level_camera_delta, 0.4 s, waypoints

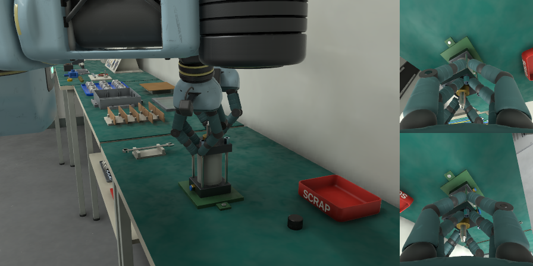R -1 232 691, 4 98 22, -98 -1 21, 0, tips 19 -8 130, 19 8 129, -19 12 130, -19 -11 130. L 37 233 797, -4 98 -21, 98 0 -21, 2, tips 18 10 130, 19 -8 129, -19 -11 131, -19 12 130. Base. Camera 359, 0 29 96, 100 1 0

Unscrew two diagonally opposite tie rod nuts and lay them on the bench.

R516499504501400499500t500509495i500486493m500483492r500518492 L484499498499401500498t500482490i500526483m500532480r500469480 B500500500
